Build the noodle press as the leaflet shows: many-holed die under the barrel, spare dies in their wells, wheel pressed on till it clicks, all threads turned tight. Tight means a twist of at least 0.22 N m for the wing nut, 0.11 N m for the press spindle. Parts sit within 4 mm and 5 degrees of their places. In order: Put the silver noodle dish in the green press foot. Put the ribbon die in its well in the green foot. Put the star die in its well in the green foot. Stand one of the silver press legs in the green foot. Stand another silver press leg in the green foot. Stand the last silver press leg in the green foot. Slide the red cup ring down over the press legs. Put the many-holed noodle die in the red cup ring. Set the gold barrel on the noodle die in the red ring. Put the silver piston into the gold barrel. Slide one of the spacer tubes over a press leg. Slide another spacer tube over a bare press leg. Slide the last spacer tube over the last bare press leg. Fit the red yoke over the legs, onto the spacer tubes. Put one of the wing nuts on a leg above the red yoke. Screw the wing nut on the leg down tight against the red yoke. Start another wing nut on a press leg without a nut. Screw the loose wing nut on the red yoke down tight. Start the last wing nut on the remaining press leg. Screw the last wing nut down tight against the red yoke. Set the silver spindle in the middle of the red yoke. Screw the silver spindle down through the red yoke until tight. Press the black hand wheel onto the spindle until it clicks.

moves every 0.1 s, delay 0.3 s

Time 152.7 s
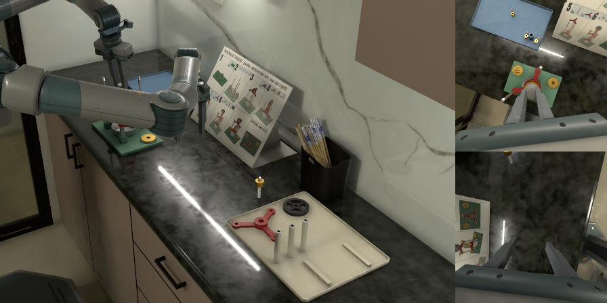C531 R471754688500600500414500449079e461687604 L409736743508598515588500453023e347660796

Re500501503 L499521500e503511499
L499514500
L498509499
hold
hold
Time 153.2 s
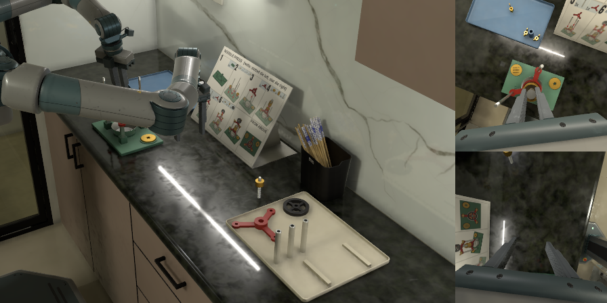C531 R471754689500600500414500449079e461687604 L409744743508599515588500453023e348664796

hold
hold
hold
L499500500500500500514
hold
hold
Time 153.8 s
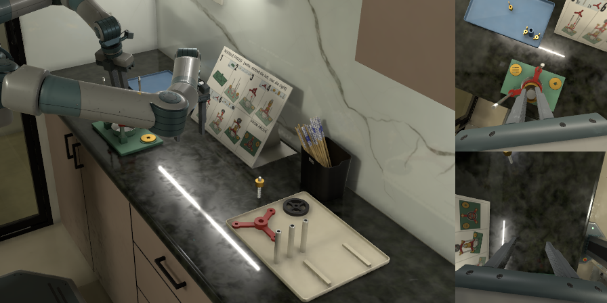C531 R471754688500600500414500449079e461687604 L409746743508598516588500453023e348665796

hold
R500498497500499500500 L499496499
R504498491500497500500 L499489499
R510496479500494500500 L499476499
R518494465500491500500 L499461499
R525492451500488500493 L497451502
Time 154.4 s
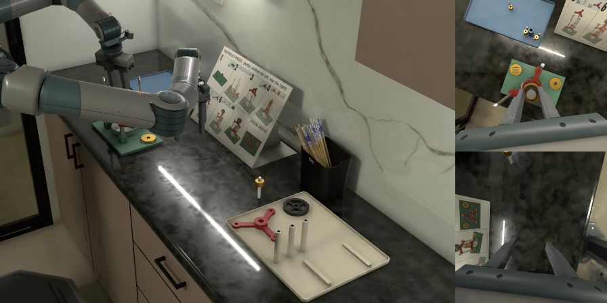C531 R471754688500600500414500449079e461687604 L409745743508598515588500453037e348665796

R530491442500485500500 L494449505
R533491436500484500491e494489448 L486457515498500501500
R534491434500483500500e493486450 L475470528497500502500
R535490434500483500492 L464483542496499503500
R534490434500483500500 L456493551495499503500
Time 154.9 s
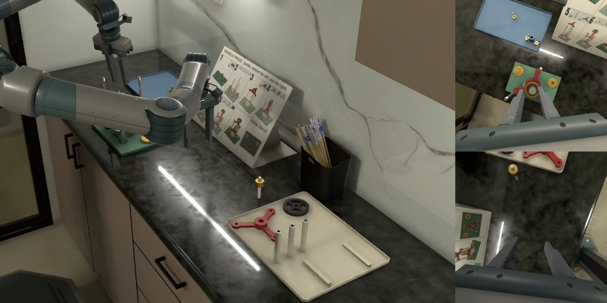C531 R480751672500600500423500436064e461686591 L408730744508598515588500453037e346657796

R535491433499483499493 L452501556495500503500e429507527
R535491433499483499500 L451507557495500503500
R535492433499483499492 L451512557495500503500
R535492433500483500500 L452516556495500503500
R535493433500483500495 L455519554495500503500
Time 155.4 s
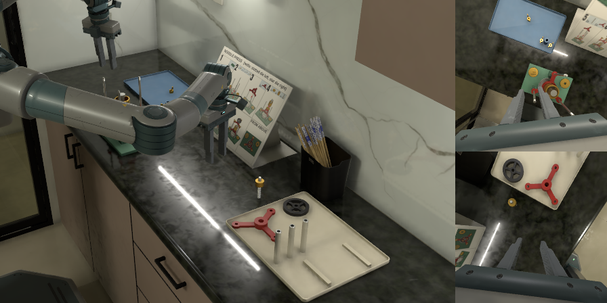C531 R495748645500600500440500420049e457681570 L393725762505599509588500453037e325655806

R535493433500483500500 L458522549496500503500
R535493432499483499500e491493480 L466522540497500502500e456512503
R536494432499483499500e493492484 L475521528498500502500e472508502
R536494432499483499500e495492489 L484517517
R536495432500483499500 L491512510
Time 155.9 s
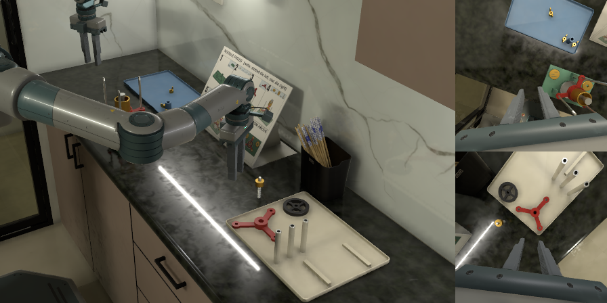C531 R509745618499600501461500408036e452678556 L375732783501600502588500453037e297661812

R536496433500483499497 L495507505
R535498432500483499497 L497504502
R533501436499484499500 L497502501
R529505443499486499500
R522509456499490499500
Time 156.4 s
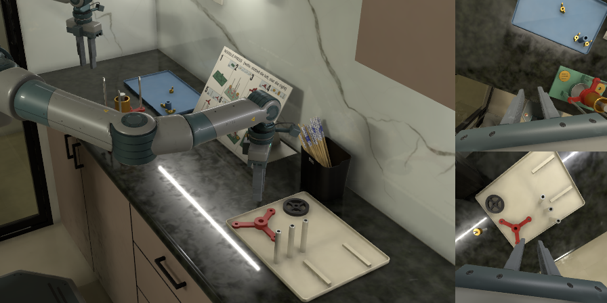C531 R524744591500600501484501401033e449675551 L370738790500600500588500453037e288664812

R514512472499493499500 L499500500
R507512486
R503510494
R500506498
R499503500
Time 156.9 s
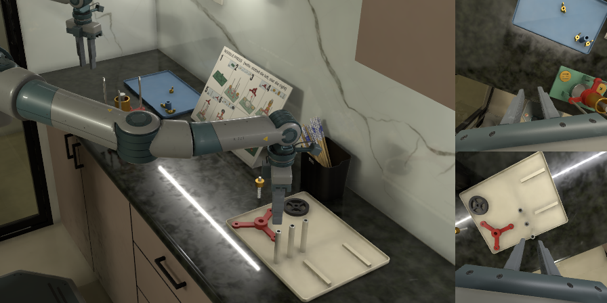C531 R535747572499600501500501400033e451676554 L370738790500600501588500453037e288664812

hold
hold
hold
hold
hold
R498499501
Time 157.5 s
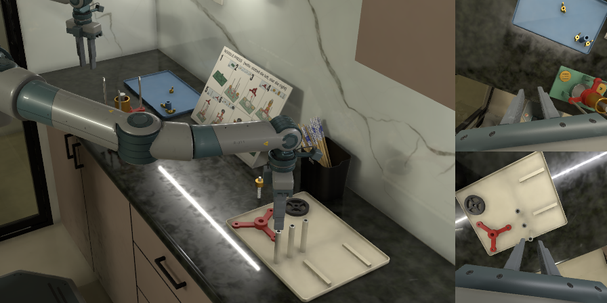C531 R535750571500600500501500400033e451677555 L370738790500600501588500453037e288664812

R497498502 L499500501
hold
R498498501
L498499500
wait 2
R500505500500500500496
R501512500499499500494
R502525500
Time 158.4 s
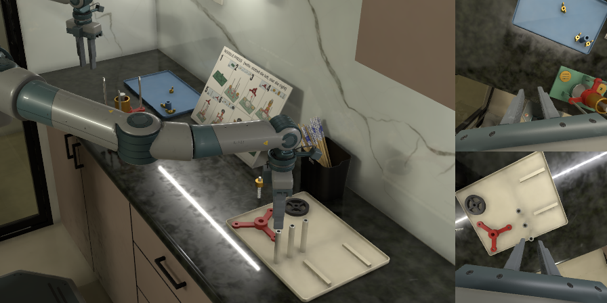C531 R535750572500600500501500400033e451677555 L370738790500600501588500453037e288664812

R502534500
R501539500500500500500e505516516
R499538500e504515514
R499530500
R498520499
